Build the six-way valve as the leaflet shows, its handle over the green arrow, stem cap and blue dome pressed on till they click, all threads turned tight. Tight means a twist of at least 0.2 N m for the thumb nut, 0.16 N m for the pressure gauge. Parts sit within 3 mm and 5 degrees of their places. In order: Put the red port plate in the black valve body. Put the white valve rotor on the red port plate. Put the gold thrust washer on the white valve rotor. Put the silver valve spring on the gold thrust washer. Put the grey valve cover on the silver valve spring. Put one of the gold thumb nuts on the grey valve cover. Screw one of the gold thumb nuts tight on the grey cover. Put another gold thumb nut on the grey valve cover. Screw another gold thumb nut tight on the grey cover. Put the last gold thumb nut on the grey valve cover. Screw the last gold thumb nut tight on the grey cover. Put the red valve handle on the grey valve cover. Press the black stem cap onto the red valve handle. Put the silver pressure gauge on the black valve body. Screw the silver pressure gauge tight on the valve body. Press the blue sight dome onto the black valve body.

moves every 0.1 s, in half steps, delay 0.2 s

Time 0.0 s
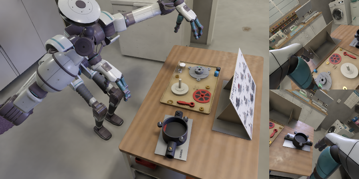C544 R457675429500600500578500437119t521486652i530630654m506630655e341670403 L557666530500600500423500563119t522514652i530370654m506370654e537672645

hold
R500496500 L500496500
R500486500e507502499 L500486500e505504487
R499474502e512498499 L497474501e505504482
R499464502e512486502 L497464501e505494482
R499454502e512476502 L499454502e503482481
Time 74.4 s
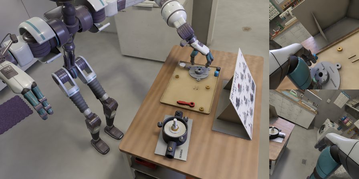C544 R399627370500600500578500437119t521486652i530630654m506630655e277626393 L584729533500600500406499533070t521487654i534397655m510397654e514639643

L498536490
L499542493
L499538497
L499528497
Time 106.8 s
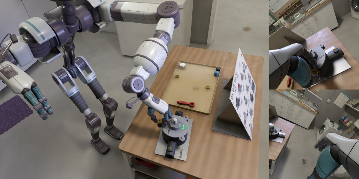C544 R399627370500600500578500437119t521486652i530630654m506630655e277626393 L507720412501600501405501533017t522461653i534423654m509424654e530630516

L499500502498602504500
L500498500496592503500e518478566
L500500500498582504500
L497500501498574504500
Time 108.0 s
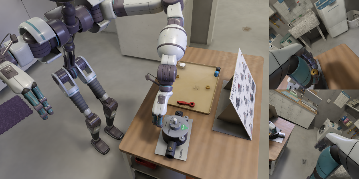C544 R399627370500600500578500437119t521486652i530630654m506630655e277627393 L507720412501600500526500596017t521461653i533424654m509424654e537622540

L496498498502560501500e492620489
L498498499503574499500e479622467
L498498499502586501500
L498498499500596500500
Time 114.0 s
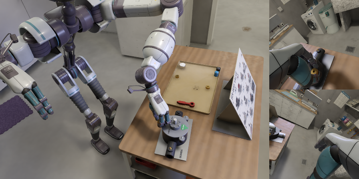C544 R399627370500600500578500437119t521486652i530630654m506630655e277627393 L507720413502600501451500587016t522461653i533423654m508425654e536624533

L498498499498560504500
L498496499498548504500
L497498501498544504500
L498496499499542502500
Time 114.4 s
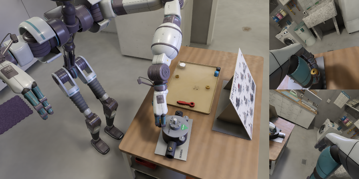C544 R399627370500600500578500437119t521486652i530630654m506630655e277626393 L507720412501600500498500600017t521461653i533424654m508425654e536615537

L496498498502544501500e513562518
L496496498501548503500e519608528
L496496500501550503500e515626524
L496496500499552502500e505618512
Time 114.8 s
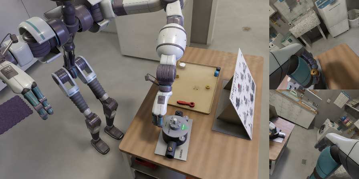C544 R399627370500600500578500437119t521486652i530630654m506630655e277626393 L507720412501600500529500596017t521462653i533424654m508425654e536618538

L496496498500560500500e494622495
L496496500500574500500e481624472
L497498501502584501500
L497496501502594501500t502487497
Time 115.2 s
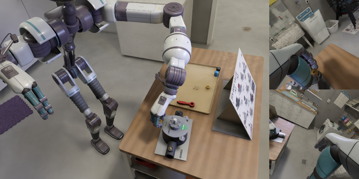C544 R399627370500600500578500437119t521486652i530630654m506630655e277627393 L507720412501600499564500577017t521462653i533424654m508426654e538642541

L496496500502588501500
L496496500504556500500
hold
L496496503503504499500t500486496m500503499
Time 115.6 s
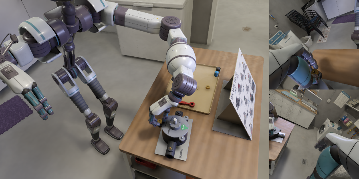C544 R399627370500600500578500437119t521486652i530630654m506630655e277626393 L507720412499600498596501527017t522462653i533424654m508426654e532656528

hold
hold
L495496502503498499500t500491498i500503499m500502499
L495496502503494499500t500498500i500501500m500501500
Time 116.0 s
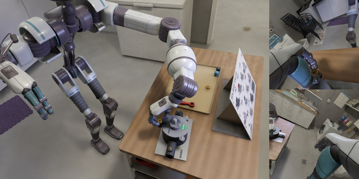C544 R399627370500600500578500437119t521486652i530630654m506630655e277626393 L507720412500600499597501523016t522462653i533424654m508426654e531656525

L496496503502488501500t500501500i500499500m500499500
L496498503502474501500e511496526
L499500502501444498500t501499500i500498500m500498500
L499500502501416498500t501499499i500498500e531472579
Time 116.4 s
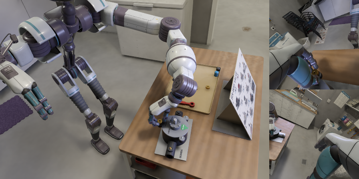C544 R399627370500600500578500437119t521486652i530630654m506630655e277626393 L507720412499600499596501529020t522465654i533424654m508426654e531656525

L500498504500412500500t501502499i500496500m500496500e531458579
L500496504499420502500t501503499i500495500m500494500
L498500504499428502500t500503499m500494500e517458550
L499500502497432501500t499501500m501496500
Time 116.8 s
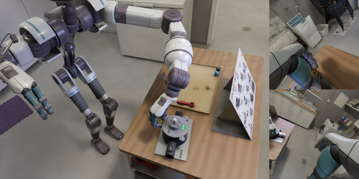C544 R399627370500600500578500437119t521486652i530630654m506630655e277626393 L507720412501600501572499569023t522466654i533422654m508424654e536650538

L500498500497436501500t499499500e509446523
L499500502498440499500i500499500m501499500e505446512
L499498502501442498500
L499502502500440500500
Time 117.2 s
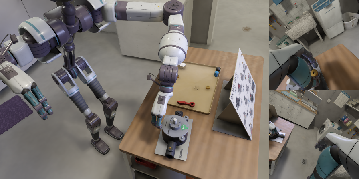C544 R399627370500600500578500437119t521486652i530630654m506630655e277626393 L507720412500600500527500596030t521468653i533418654m509418654e539641545

L500502500500436500500
L503500499499434497500e498514487
L501498498499428497500
L501500498499416497500e490522459
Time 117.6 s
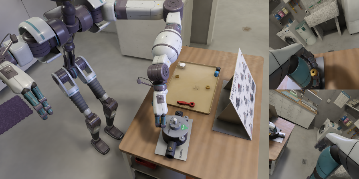C544 R399627370500600500578500437119t521486652i530630654m506630655e277626393 L506720413499600501490499599030t521467653i533417654m509417654e539638545

L501500498501406498500
L501498498502396496500e474522416
L501500498502388496500e464524400
L504500497503384495500m499498501
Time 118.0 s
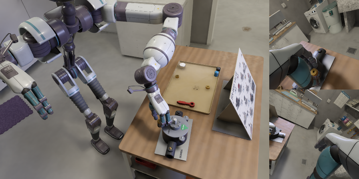C544 R399626370500600500578500437119t521486652i530630654m506630655e277627393 L507720412498600500438499579030t521467653i533417654m509417654e537642538

L500502500504384497500e451530391
L502502501504384497500e448488387
L502500501506388497500e446442388
L500496500506414497500e454434411
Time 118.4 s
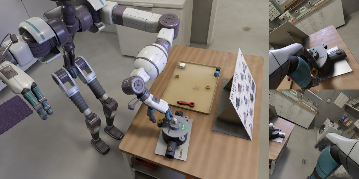C544 R399627370500600500578500437119t521486652i530630654m506630655e277626393 L506720412498600498400498501030t521467653i533417654m509417655e530648519

L500494500505444496500e467452442
L502498501504472497500
hold
hold
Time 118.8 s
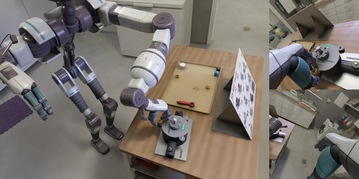C544 R399627370500600500578500437119t521486652i530630654m506630655e277627393 L506720412500600499412499452030t521467653i533417654m509417655e522638502

hold
L500498500500502500500t500499500m500502500
L498500499500504500500t500496500i500503500m500505500
L500500500500506500500t500495500
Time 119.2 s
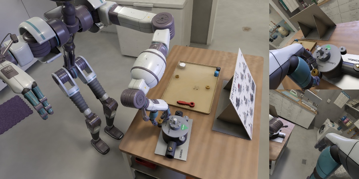C544 R399627370500600500578500437119t521486652i530630654m506630655e277626393 L507720412500600500414500448030t521467653i533417654m509417655e521638501

L500500500500508500500i500504500m500505500
L502500501500516500500t500496500i500504500m500505500e505486507
L500500500500528500500t500501500m500505500
L502500501500558500500i500504500m500505500
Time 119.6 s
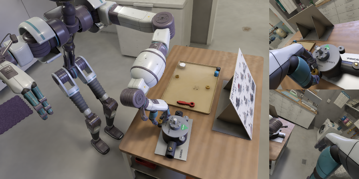C544 R399627370500600500578500437119t521486652i530630654m506630655e277626393 L507720412500600500412500453021t522463653i533421654m509422655e521637501

L499500502499586502500t500499500i500499501m500501500e537462560
L499498502497600501500t500494499i500501500m500502499
L500498500497602501500t501489498i499503499m500504498e543462586
L500500500499602502500t501487497i499506498m500506497e540468588
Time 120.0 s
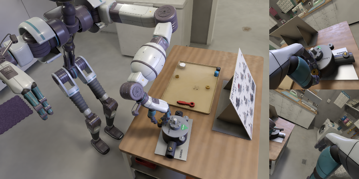C544 R399627370500600500578500437119t521486652i530630654m506630655e277626393 L507720412500600501401500488020t522464653i534423655m509426655e525632508

L500500500499604502500i499506498
L498498499498604504500t500488497i499507498m500507497e533482592
L498498499495602504500e525480581
L498498499495594504500
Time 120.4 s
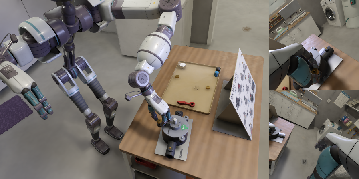C544 R399627370500600500578500437119t521486652i530630654m506630655e277626393 L507720413502600502424500565016t522461653i533423655m508426654e533625525

L496498500498584504500t501488497e511474544
L496500500498574504500e499454515
L496498498498560504500
L496498500500548504500
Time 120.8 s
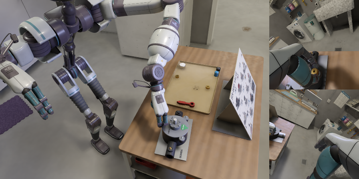C544 R399627370500600500578500437119t521486652i530630654m506630655e277626393 L507720413502600501478500598016t521460653i533423655m509426654e536620537

L496498500500542504500e494482490
L494498499499540502500
L494498499499544502500e514564516
L494498499501548503500e521612529
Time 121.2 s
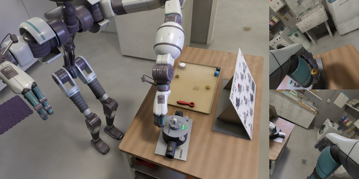C544 R399627370500600500578500437119t521486652i530630654m506630655e277627393 L507720412501600500509500600016t521460653i533423655m509426654e535612537

L496498500500550504500e516628529
L494498499501550503500e505620512
L494496499501558503500e496622495
L494496499502570501500e483628473
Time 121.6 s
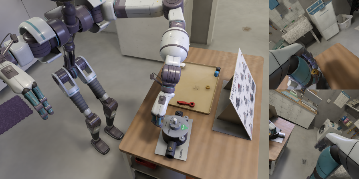C544 R399627370500600500578500437119t521486652i530630654m506630655e277626393 L508720412501600499545500589016t521461653i533424654m509427654e538629541

L495498502502582501500t503487496
L495498502502594501500
L495496502504592502500
L495496502504560502500
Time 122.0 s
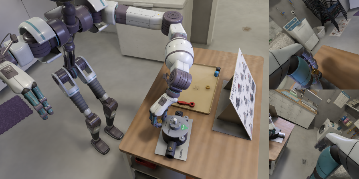C544 R399626370500600500578500437119t521486652i530630654m506630655e277626393 L508720412501600498583500555016t521461653i533424654m509427654e536652537

L495496502
Lt501486496m500504498
hold
Lt501490498i500504499m500503499
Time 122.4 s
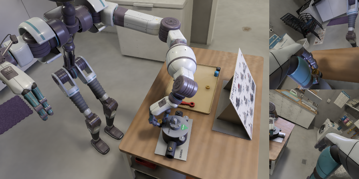C544 R399627370500600500578500437119t521486652i530630654m506630655e277626393 L507720412500600499597500523016t522462653i533424654m509428654e531656525

L496496503502498501500t501497500i500501500m500501500
L495496504502494501500t501501500i500499500m500501500
L495498504502486501500m500500499
L498498504502472501500t501500499i500499499m500499499e511494526
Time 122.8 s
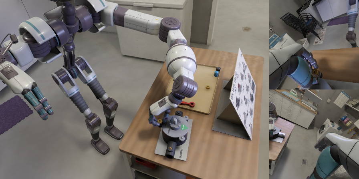C544 R399627370500600500578500437119t521486652i530630654m506630655e277626393 L507720412500600499597500523017t522462654i534424655m509427655e531656525

L498500504502442501500t501500500i500498500
L498498504502414501500t501502499i500496500m500496500e531470579
L497498505501410503500t500504499i500495500m500492500e530458577
L498496504499420502500i500496500m500490500
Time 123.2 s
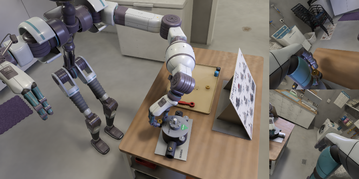C544 R399627370500600500578500437119t521486652i530630654m506630655e277626393 L507720412501600500586499551021t522466654i534422654m509426654e533655530

L499500502499428502500t499501500m500494500
L500500500497432501500e512454533
L500500500497438501500e509444521
L499500502499440502500e505444507
